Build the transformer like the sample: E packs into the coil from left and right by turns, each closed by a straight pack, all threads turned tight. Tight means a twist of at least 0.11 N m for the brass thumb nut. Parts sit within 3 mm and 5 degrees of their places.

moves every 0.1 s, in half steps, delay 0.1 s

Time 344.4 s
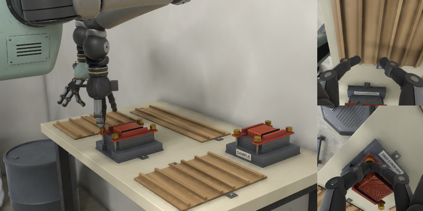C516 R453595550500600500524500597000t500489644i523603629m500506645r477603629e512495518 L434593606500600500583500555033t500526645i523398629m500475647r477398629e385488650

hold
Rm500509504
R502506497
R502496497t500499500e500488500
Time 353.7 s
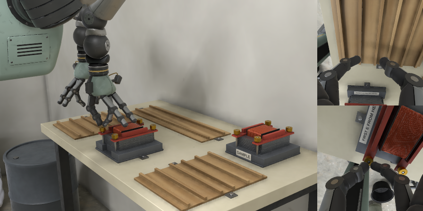C516 R453594549500600499595499467001t500489644i523603629m500508647r477603629e496466525 L434592606500600500583500555033t500526645i523398629m500475647r477398629e385488650

R498498499502382501500
R499498497500384500500e507504497
R499498497500386500500
R499500497500386500500
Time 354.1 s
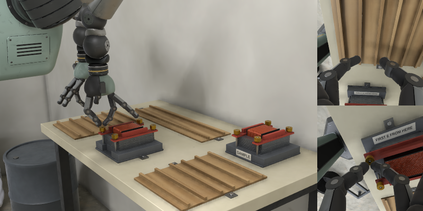C516 R453594550500600500586500552001t500489644i523603629m500508647r477603629e495465525 L434592606500600500583500555033t500526645i523398629m500475647r477398629e385488650

R499502497500392500500
R499510497500432500500
R499516497500484500500
R499514497500546500500
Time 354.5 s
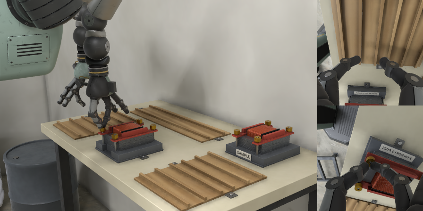C516 R453595550501600500550500586000t500489644i523603629m500507645r477603629e493463526 L434592606500600500583500555033t500526645i523398629m500475647r477398629e385488650

R499510494500592500500m500502502
R497510493502612501500t500500501m500503504
R497510493502618501500
R499510494499618502500t500500502
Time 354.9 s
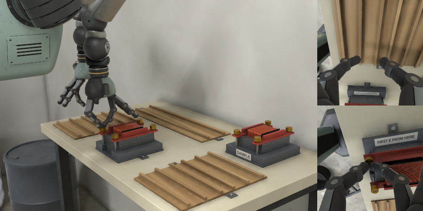C516 R454595550501600501596499528000t500489645i523603629m500506645r477603629e498468525 L434592606500600500583500555033t500526645i523398629m500475647r477398629e386488650

R498510496499618502500m500505504
R498512496500620500500m500508504e520536498
R499512497500618500500m500510505e514532500
R499512497500618500500e515530498
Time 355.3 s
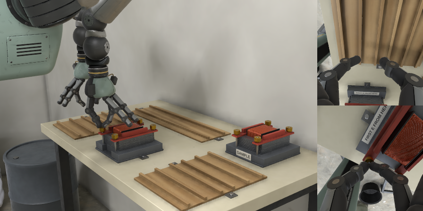C516 R453595549500600500584500446000t500489646i523603629m500506646r477603629e502474523 L434592606500600500583500555033t500526645i523398629m500475647r477398629e386488650

R501512498500620500500
R501512498500620500500
R502512497500618500500
R502512497502620501500t500499498m500504501
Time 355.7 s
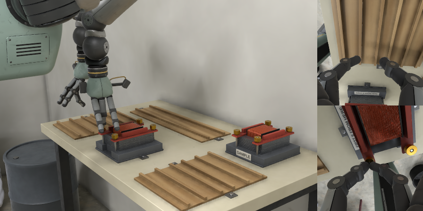C516 R453595550500600500513500401000t500489646i523603629m500506646r477603629e505479522 L434592606500600500583500555033t500526645i523398629m500475647r477398629e386488650

R502512497500618500500t500498497m500506501e511532497
R502512497500618500500t500498496m500508501e508528498
R504510498500620500500m500510503
R501508498500620500500t500499499m500510505
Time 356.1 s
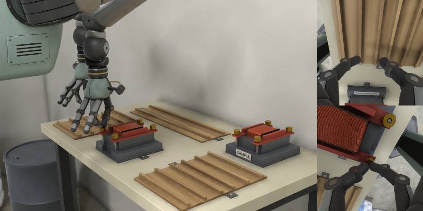C516 R453596550500600500432500427001t500488642i523603629m500507643r477603629e508485520 L434592606500600500583500555033t500526645i523398629m500475647r477398629e386488650

R499506497500618500500t500500502m500506505
R499506497500618500500m500503504e507518497
R501508498500618500500t500501502m500501503e503510499
R501508498500620500500m500501503e507516497
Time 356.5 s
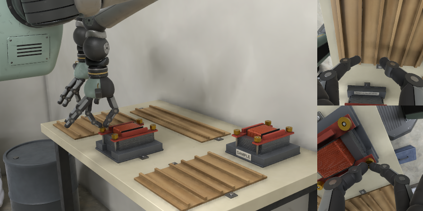C516 R453596550500600499400500503000t500488644i523603629m500505644r477603629e509488520 L434592606500600500583500555033t500526645i523398629m500475647r477398629e385488650

R503508499500620500500t500502501
R504508498500620500500t500503502m500503504
R504508498500618500500t500504501m500505504
R504510498500620500500t500504501m500508505e505520496
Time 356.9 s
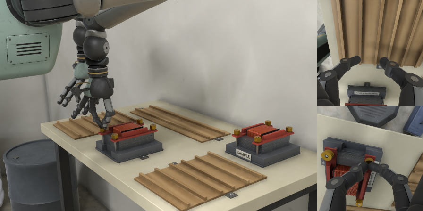C516 R453596550500600499438500579000t500489646i523603629m500505646r477603629e511493518 L434592606500600500583500555033t500526645i523398629m500475647r477398629e386488650

R504512498500620500500t500504499m500511504e500510500
R502512497500618500500t500503498m500513505e505520496
R504512498500610500500e506528494
R504512498500570500500e501520498
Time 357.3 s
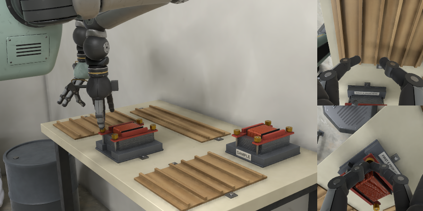C516 R453596550500600500518501598000t500490645i523603629m500506646r477603629e512495518 L434592606500600500583500555033t500526645i523398629m500475647r477398629e385488650

Rt500498500m500503501
R502510497t500497500m500505502
R502510497500502500500t500496500m500508503
R502508497m500507503
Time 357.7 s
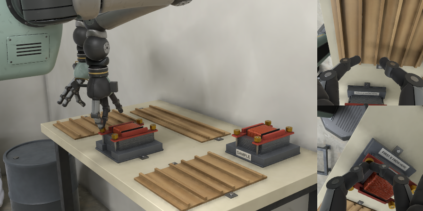C516 R453596550500600500529500596000t500489644i523603629m500505645r477603629e512496518 L434592606500600500583500555033t500526645i523398629m500475647r477398629e386488650

R502498494t500499500m500502501e501494498
R502490494501496498500t500501501m500501501e496474502
R500490496501458498500t500501501e491458506
R498494496500418500500t500498500m500504500e489462507
